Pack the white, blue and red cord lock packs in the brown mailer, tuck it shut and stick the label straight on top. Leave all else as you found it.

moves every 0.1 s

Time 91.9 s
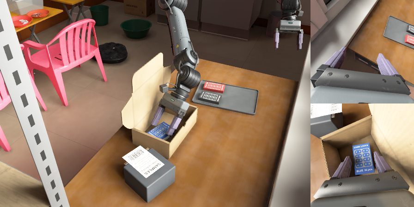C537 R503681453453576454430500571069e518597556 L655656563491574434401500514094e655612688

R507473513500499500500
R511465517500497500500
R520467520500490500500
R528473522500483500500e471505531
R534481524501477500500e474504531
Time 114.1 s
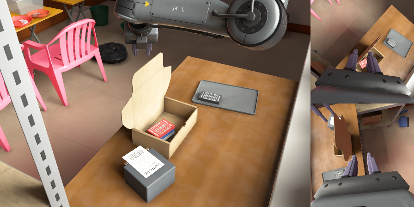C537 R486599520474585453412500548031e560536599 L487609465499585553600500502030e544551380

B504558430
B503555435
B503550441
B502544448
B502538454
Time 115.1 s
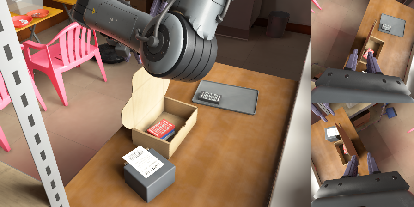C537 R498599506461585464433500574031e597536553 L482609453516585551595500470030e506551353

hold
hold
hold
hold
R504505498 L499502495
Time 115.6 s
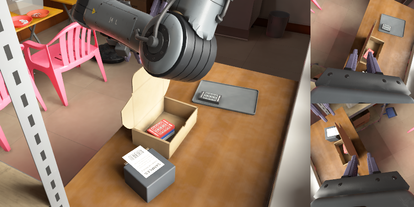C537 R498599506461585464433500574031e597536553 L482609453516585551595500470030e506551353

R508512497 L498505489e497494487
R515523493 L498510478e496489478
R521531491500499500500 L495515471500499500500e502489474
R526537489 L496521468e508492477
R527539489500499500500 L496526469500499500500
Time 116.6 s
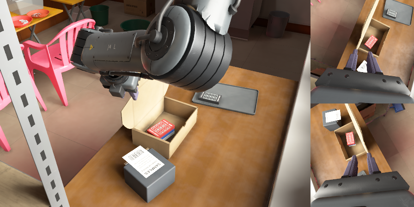C537 R518628497462585463431500572031e611537542 L478628431515585551596500472030e507544338

R502503500e497496507 L500503498e496496497
Re499498504 Le497498498
R500500500
hold
hold
R499501500502499499490 L499502501498500501490
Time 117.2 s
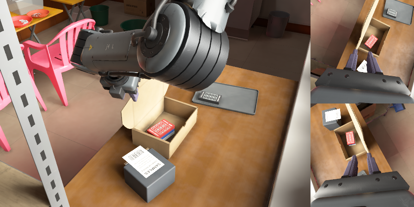C537 R518629497462585463431500572031e610537544 L478628431515585551596500472030e506543337

R497503500504498498500 L499503502496502502500
R495505500506496495500 L498505505493504503500
R494507499509495493500e476509503 L497507506489505504500e484502516
R492508500511494492500e469510504 L496508507487506505500e478500519
R492509501512493491500e467513499 L496509506486507506500e479501523
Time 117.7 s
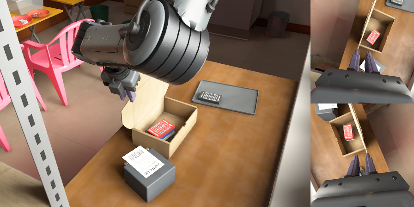C537 R516632497474592473425498566021e600541545 L477632433512593536593501464020e499544344

R492509500512493490500 L496509506486507506500e480502526
R493509500512493490500e464515492 L496509506486507506500e479501529
R492509500512493491500e461512493 L496509507486507506500e481501531
R492509502511493491500e463512489 L496509507487507505500e483500533
R494511500509494492500 L497511505489505504500e484498530
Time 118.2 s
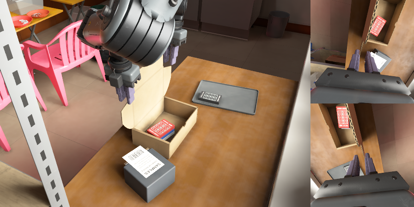C537 R511637498493599492417499555021e581548541 L475637437504599510588501452020e489545360

R495514499507496494500 L497514503492504503500e486497525
R498518499504498497500e483503496 L499517502495502502500e489496518
R500519500502499499500e486498504 L500518502498501501500e491496512
R500514501e490497505 L500514501e494497507
R500508500e493498504 L500509500e496498504
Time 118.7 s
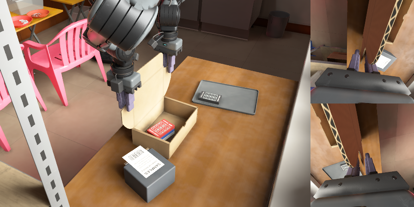C537 R510646497499600499414500552021e572550539 L474645438501600501586500448020e484543369

R500504500 L501504500e498499501
Le500499500
hold
R500500499499500500480 L500500500500500500480
L500500500
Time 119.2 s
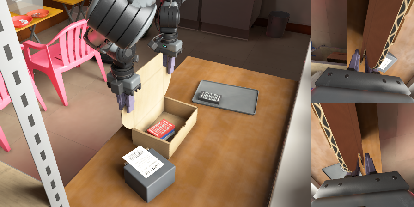C537 R510647497499600498414500552021e571549540 L474647438501600502586500448020e483543370

R500500500500500500500
hold
hold
hold
hold
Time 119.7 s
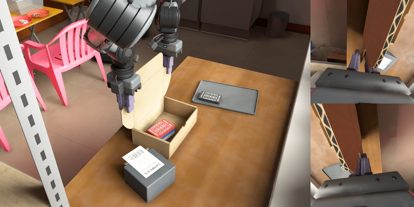C537 R510647497499600498414500552005e571549540 L474646438501600502586500448016e483543370

hold
hold
hold
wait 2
R501500500500503500500 L501500499500497500500
R501500499500506500500 L502500499500494500500
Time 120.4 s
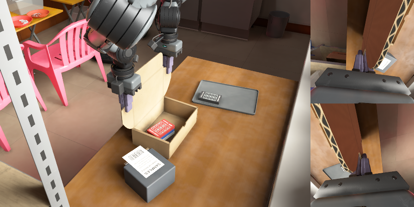C537 R510647497499600498416500554005e571549540 L475647438501600502587500451005e484543370

R503500498500511500500 L503500498500489500500
R504499497500515500500 L504500498500485500500
R504500496500517500500 L505500498500482500500
R504500496500518500500 L505500499500481500500
R504500496500519500500 L506500500500481500500
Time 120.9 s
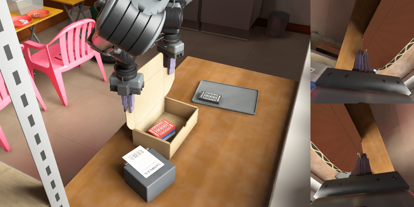C537 R512647495499600499435500576005e575551537 L477646437500600501598500479005e487545367

R503500496500519500500e513505490 L506500500500482500500
R502500495500519500500 L506500500501482500500
R502500494500519500500 L506500500501481500500
R502500494500519500500 L506500501500481500500
R502500494500519500500 L506500502500481500500
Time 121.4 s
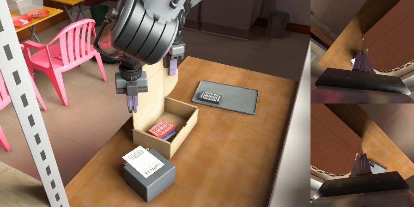C537 R514647493499600500467500594005e581553532 L480646437499600501599501515005e492548365

R501500494500519500500 L506500502500481499500
R501500494500518500500 L506500503501481499500e514508499
R500500494499518500500 L506500503500481500500
R500500493499519500500 L506500504500481500500
R500500493500519500500e509503486 L505501504500482500500
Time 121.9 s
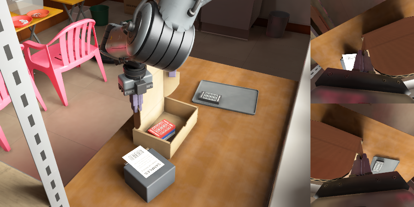C537 R514647490499600500503500600005e586555526 L483646438499600501587500549005e499552364

R499500493500519501500e509503487 L505500504501482500500
R499500493500518501500 L505500504501482500500
R498500494500518500500 L505500505500481500500
R498500494500518500500 L505503504500481500500
R499500493500518502500 L506502504501482501500
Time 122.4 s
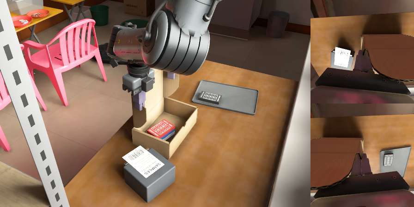C537 R514647487498600501537500593005e589557519 L485646440498600501564500577002e506554365

R501501493501518504500 L507503503502483502500
R502502492502517506500 L508504502504484504500
R505504490504512509500 L511506500506487508500
R509506490506508513500e489492528 L513508497508492511500
R512508490507504515500e485494522 L515510495509496513500
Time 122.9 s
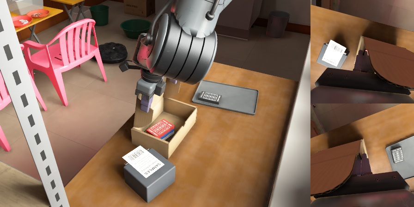C537 R517649483482598511559502581005e588554527 L490648439481598511544499590002e507552355

R513509491508501515500e481498511 L515511494509499514500
R513511492509499515500e478504498 L515513493508501514500
R513512493510499516500e479508485 L514514493508501514500e500502505
R512513494510499517500e485511473 L514515493508501514500e509507511
R511514495510499516500 L513516493508501514500
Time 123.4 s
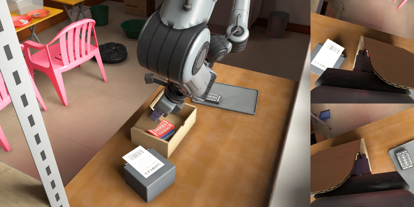C537 R523654479457587526558505581002e579556524 L496654436455586526544495590002e505551355

R510515495511499516500 L511516493507501515500
R509515495511498515500 L510516493506502515500
R508514496510497513500 L508515493505503513500
R506511498509497511500 L506513495503503511500
R503506499506499506500 L504508497501502507500
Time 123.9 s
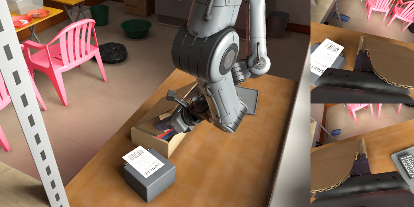C537 R527662477435565539554503584002e580561500 L500661433434564539549497587002e519558366

R501502500
R499500501501500500500
hold
L500501500499501499514
hold
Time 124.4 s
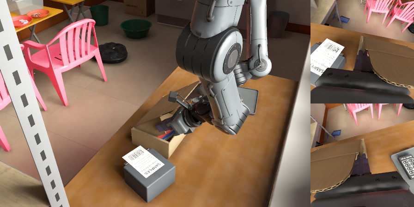C537 R527662477435565539553503585002e580561497 L500661432434563539550498587002e521559367

hold
L500501501500500499500
L499500500
R500500500 L503496498500500499500
L508490495499500498500
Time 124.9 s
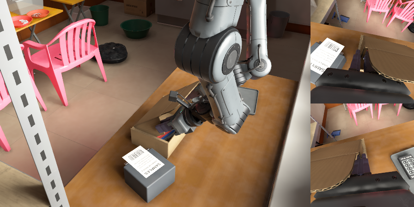C537 R527662477435565539553502585002e580561497 L502660432435565539549497587016e520558366

L518481493497500495500
L526473491495501492500
L532469492494501490500
L534468496493501489500
L531471504492501488500
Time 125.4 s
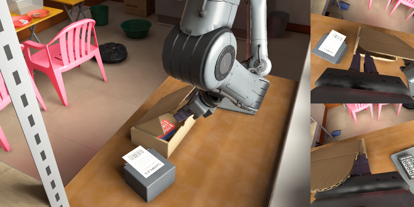C537 R527662477435565539553502585002e580561497 L518645428448579532550498586016e515554354

L524473510492501487500e490497497
L515476517491500486500
L508480523491500485500
L503485527491501486500
L501490526492501487500
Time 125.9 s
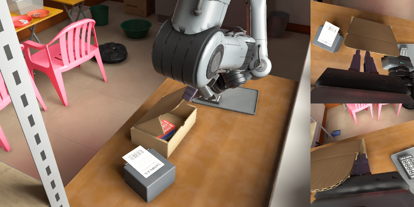C537 R527662477435565540554502584002e580561497 L523634439471594517551500586016e510553354

R500500500500500501500 L502499524493501488500
R500500500500500501518 L501508520495501491500
L501511514497500494500
L501508508498500496500
L500504504
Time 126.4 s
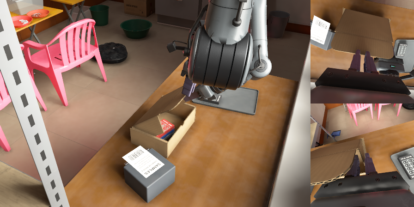C537 R527662477435564540554503584020e580561497 L524637448483598510552500586016e524557357

R500499499
R504495498500500499500 L499501500500500500500
R508490496499500498500
R515485497496499496500
R520481499494498495500
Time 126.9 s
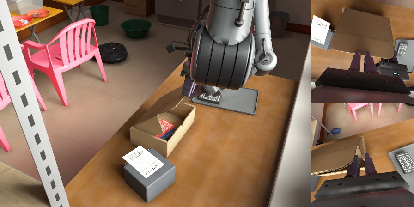C537 R532657475437569536553504585020e582560503 L524637448484598510552500586016e524557357

R521488513491496495500 L500500501
R516498525487494495525
R504503533485494495500
R491505531485494495500e489475562
R477505528486494494500
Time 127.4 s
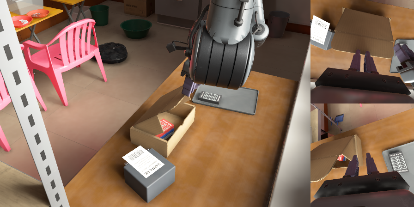C537 R535656489442580512545520587033e583552534 L524637448483598510552500586016e524557357

R466505525487494494500
R459505522488494494500
R457506519488495494500
R457508511488495494500
R458510501489496494500
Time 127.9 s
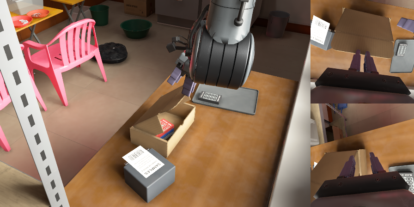C537 R513660498450586488539535585045e573542551 L524637448483598510552500586016e524557357

R459513488491496494500
R460516478492496495500
R461517472492497496500
R462516471493497496500
R469516470495497496500
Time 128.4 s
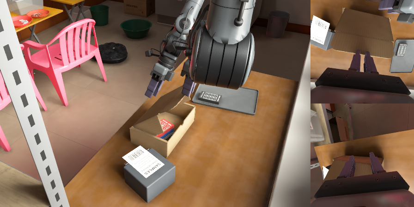C537 R491668485458586472537544582045e556547539 L524637448483598510552500586016e524557357

R475516468496498497500
R485516468
R490514470499500500500
R495510478
R497506487 L500501500
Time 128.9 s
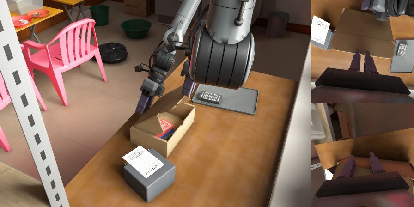C537 R484676471460586469537546581045e546553520 L524637448483598510552500586016e524557357

R499503495
R500502497
hold
hold
hold
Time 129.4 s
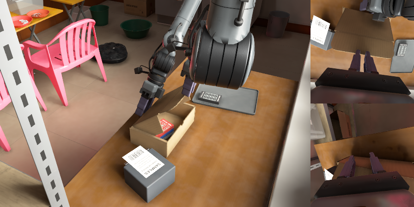C537 R484676469460586469537546581045e546553517 L524637448483598510552500586016e524557357

R500501500 L501503500501500502500
R501502499 L503506499503500505500
R501502499 L506510498505500508500
R501502499 L509514497507500512500
L510516496508499514500
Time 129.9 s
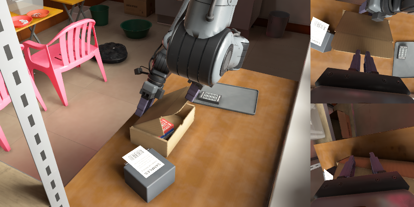C537 R484677469460586469537546581045e546554516 L527642446469593518552500586016e516557361

L510517496509499515500e502505523
L509518496509500516500
L509519496509500516500
L508520496509500515500
L506521497508500515500e541506517
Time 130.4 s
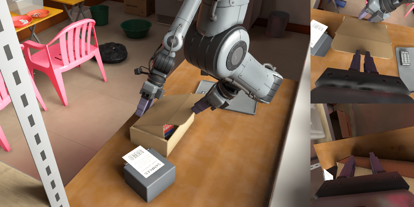C537 R484677469460586469537546581045e546554516 L532653444444576534551500586016e525560373

L502520500507500514500e545504518
L497519502506500511500e539500521
R502501499 L487516507
L479514511500500500500
L474511513499500497500
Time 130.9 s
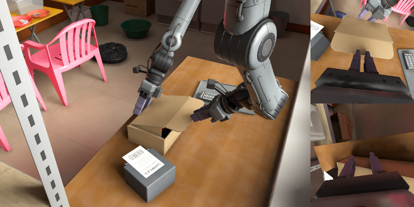C537 R482677471459586470537546581045e545553516 L531661446437567538552500586015e541561381

L475507512498499496500
L486495506498497493500
L500482499498495490500
L504472496499492488500
L505467495500488487534
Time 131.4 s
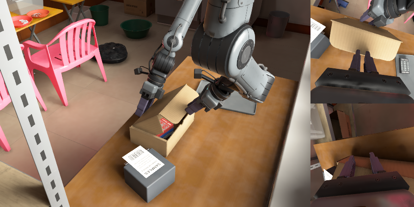C537 R484677469460586469537546581045e546554516 L527653447445578531542494590016e529560374

L500469496504481485500
L495473498508473484500
L490477500512465483500
L488482503514460482500
L487488504514458483500
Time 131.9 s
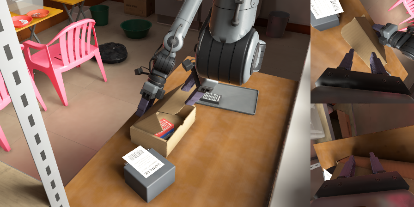C537 R485677469460586469537546581045e546554516 L523640447458589518478472593050e529559364

L487493506514458483500
L487498507514460484500
L488500507513464486500
L492500506510474490500
L495499504506485494500
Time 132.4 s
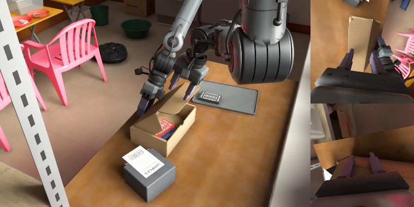C537 R484677469460586469537546581045e546554515 L517639450472595515422468553050e542559362

L497499501503493497500
L499500501501497499500
hold
L500500501500499500500
hold
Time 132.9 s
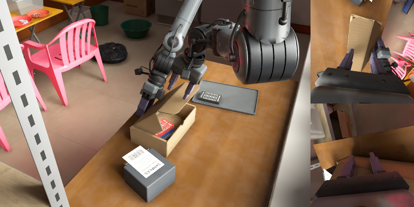C537 R484677469460586469537546581045e546554515 L517639451473595515418469548050e543558362

hold
L499503501500501500500
L498507502
L496513503501501500500
L496518504501501501500
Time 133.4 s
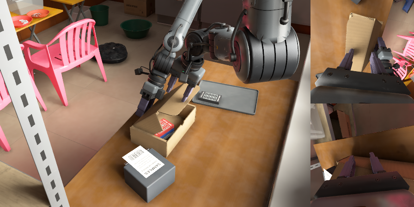C537 R484677469460586469537546581045e546554515 L516644452473595516419469549050e544559363

L496522503501500502500
L496523503501500502500
L494523503500500500500
L492523504499500497500
L489523505498500496500
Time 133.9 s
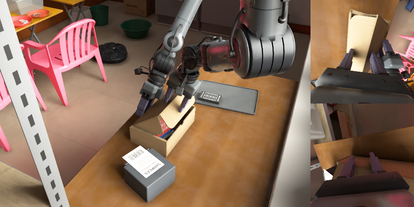C537 R484677469460586469537546581045e546554515 L513656454475596515418471550050e544560369

L490521505498500497500
L495519502502500503500
L500516499506500511500
L504514497508500515500
L504511496508500514525
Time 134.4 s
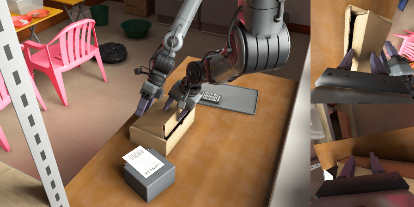C537 R484677469460586469537546581045e546554516 L513665454463590523423456547050e544560374

L504507496502500504500
L504503497496500494500
L503501498492500487500
L505502497491500484500
L505504497492500485500
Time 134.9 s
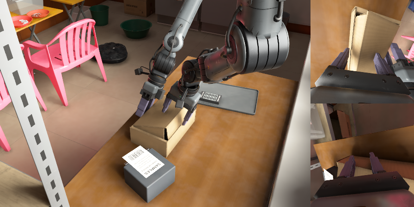C537 R484677469460586469537546581045e546554515 L515667452477596514418473550075e544560374

L508506496492500487500
L508510496494500491500
L507514496497500495500
L504514497
L503513498
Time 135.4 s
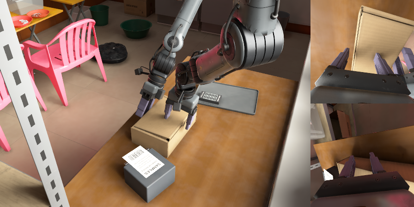C537 R484677469460586469537546581045e546554515 L518672451488599508416485552075e543560380

L502510499
L501506499
hold
hold
R500495500 L501499500
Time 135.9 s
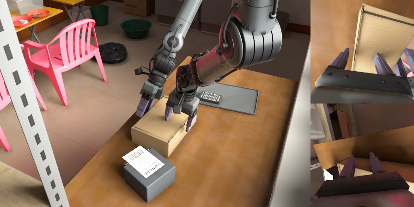C537 R484677469460586469537546581045e546554515 L518674451487599508416485552075e543560381

R500488500 L501492500499500499460
R500476501 L500480500500500499460
R500466500500500500508 L499470500500500500460
R500461500 L500467500
R500461500e502486533 L500466501
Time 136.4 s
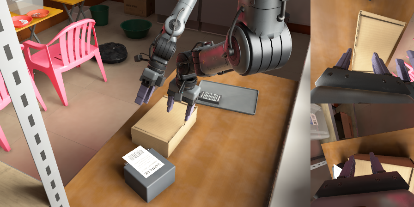C537 R485661469460586469537546581045e549550531 L518661451488599507416486552054e544560373

R500470500 L500474500500500500460
R499481499 L500484500500500500470
R500491499 L500492500
hold
hold
hold
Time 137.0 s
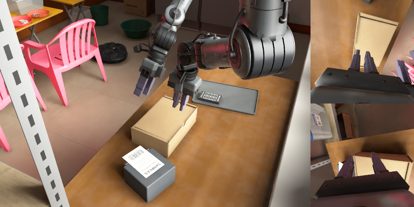C537 R484653469460586469537546581053e549546538 L518654451488599507416486552016e544560369

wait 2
B500499502
B501498506
B503496512
B504494519
B506492526
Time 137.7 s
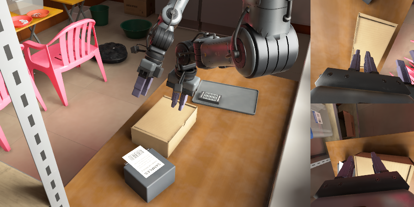C537 R482653468461586467533546582053e545546539 L517654451487599507413486548016e546560370

B507491533
B508489539
B509487544
B511485549
B512484555
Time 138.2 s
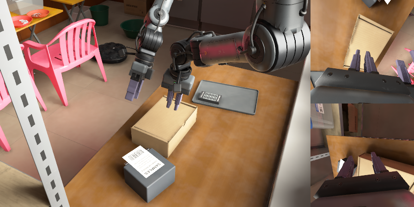C537 R475654462467586462519546587053e527546543 L512654451487599505407486533016e554560376

B513483560
R500500499 B514481564
B515480568
B516479572
B517479575
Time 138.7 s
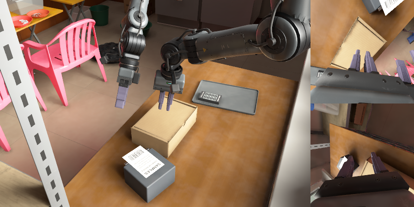C537 R466654450478586454496546589053e496546542 L504654450486599501401486508016e564560387

B518478578
B519477580
B519477582
B518477583
B518476583
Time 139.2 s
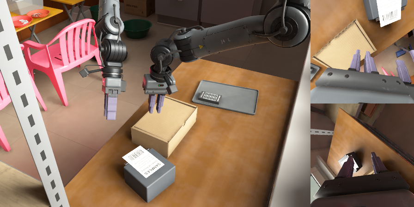C537 R459653434493586450469546583053e460546531 L496654445486599497404486477016e572560404

B519476583
B519476583
B519477582
R501500500 B518477581
B518477579
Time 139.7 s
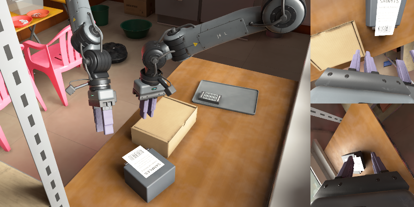C537 R458654418508586450447546571053e428546508 L490654439488599493414486451016e574560423

B517478575
B516479572
B515481569
B515482566
B514482561
